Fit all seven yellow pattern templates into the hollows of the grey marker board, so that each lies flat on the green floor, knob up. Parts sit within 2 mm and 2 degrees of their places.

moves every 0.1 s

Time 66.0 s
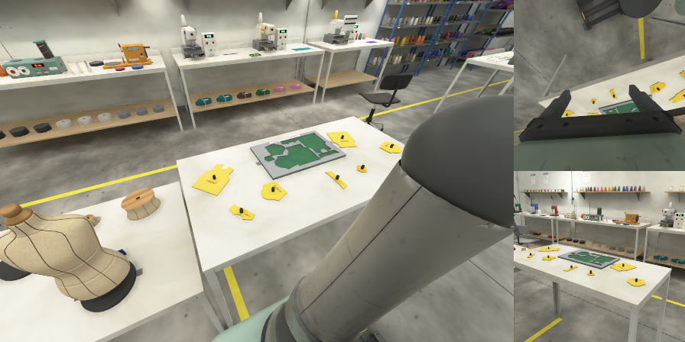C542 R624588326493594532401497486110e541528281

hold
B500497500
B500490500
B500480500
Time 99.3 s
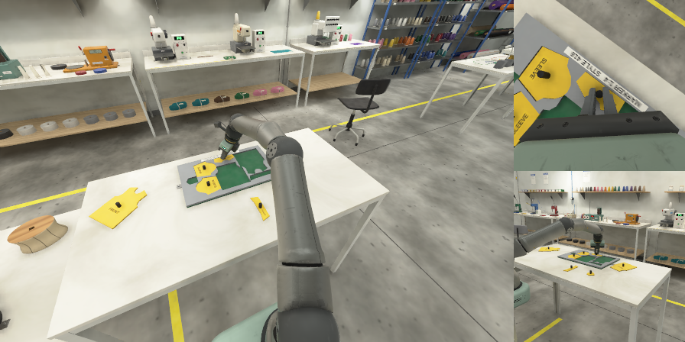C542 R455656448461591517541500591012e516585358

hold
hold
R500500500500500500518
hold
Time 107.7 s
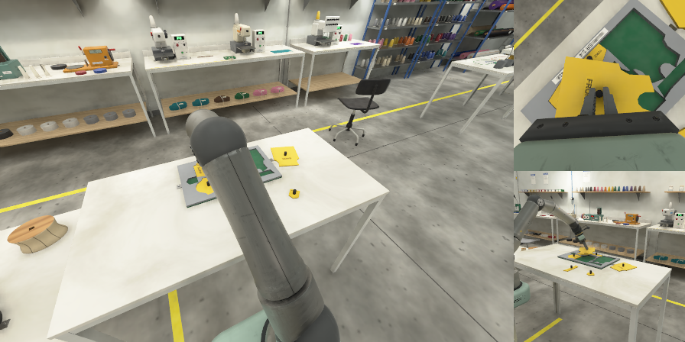C542 R457643428515589543595500467013e480554325

R536500520500518499500
R536500520500518499500
R536499520501518500500
R536499520501518500500
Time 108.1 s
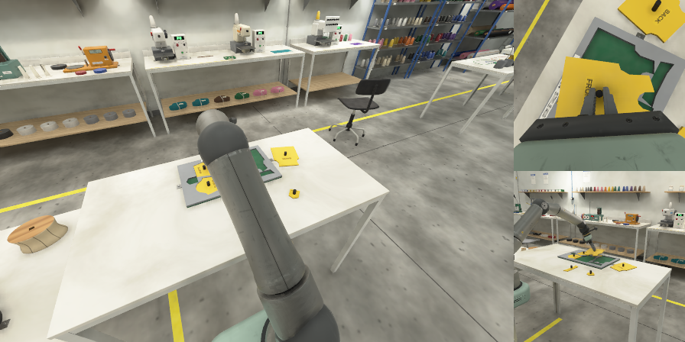C542 R473643436526589538582500442013e480560332

R535500519500518500500
R534501519500518500500
R530504517500515500500
R524509513500512500500
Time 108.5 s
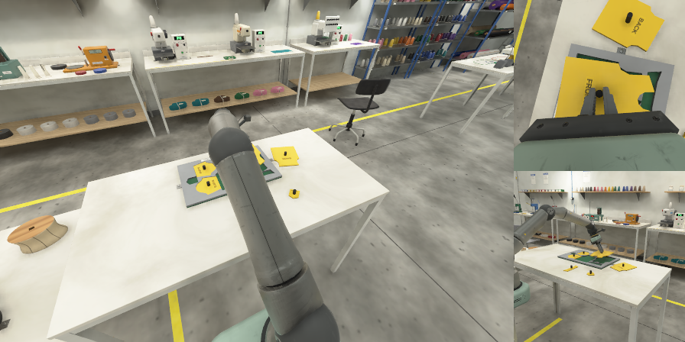C542 R487645444535589530565500424013e483568340

R515515508501507500500
R507519504501504500500
R503516501
R501512501
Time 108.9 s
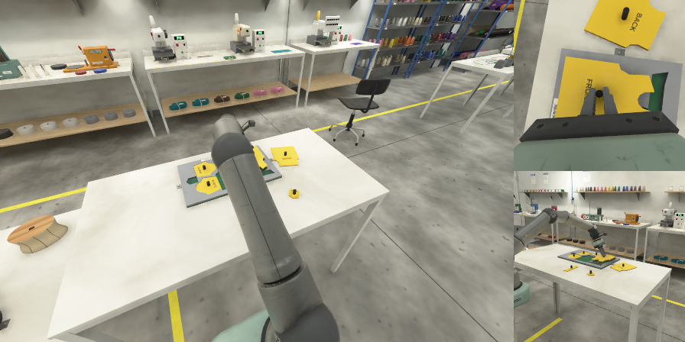C542 R490652446536589528560500420013e483573344

R500507500
hold
hold
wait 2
R501501500
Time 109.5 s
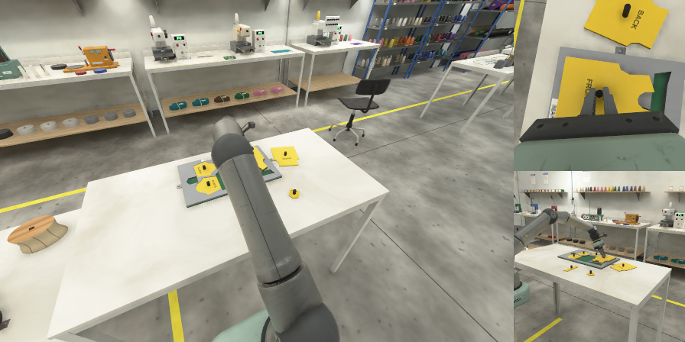C542 R490653446536589528560501420013e483574344

R501502499499500499500
R501503499
R500502500
R500502500
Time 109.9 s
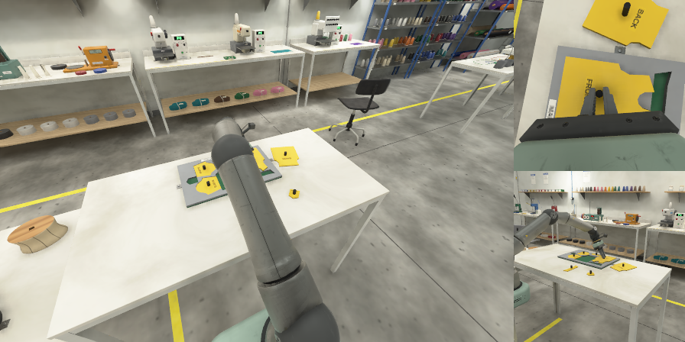C542 R490655446537589527560499420013e483575345

R500503500
R500504500
R500504500
hold
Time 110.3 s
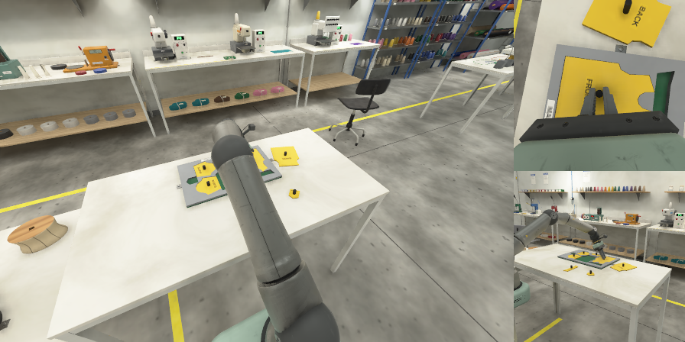C542 R490656446537589528560500420013e482575345

hold
hold
R500501500500500500518
hold
R500500500
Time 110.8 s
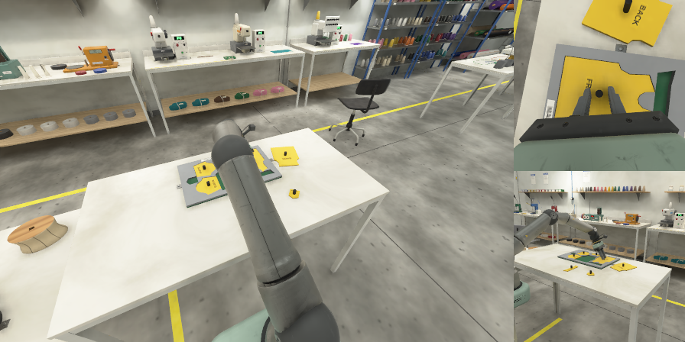C542 R490657446537589528560500420031e483575345

hold
hold
hold
R500494500500500500507
R500488499
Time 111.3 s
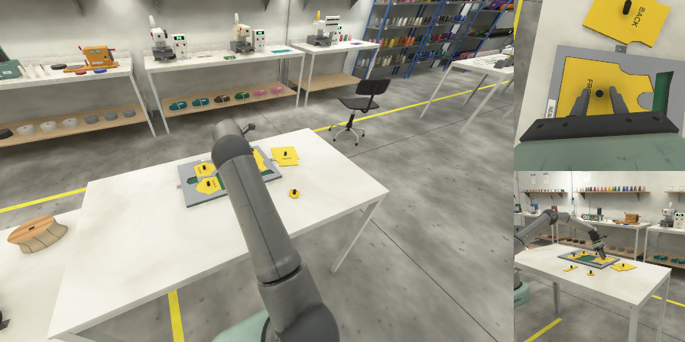C542 R490655446537589528560500420038e483575345

R501481495500499500500
R501478489500498500500
R503480478499497501500
R504485467499495501500e508462473
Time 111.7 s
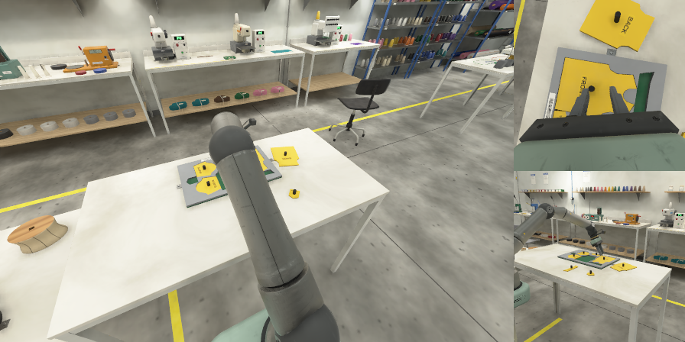C542 R491646438535589529563500423038e484566339

R506491456499494501500
R507497449499493501500
R507500447498492501500
R507500447498493501500
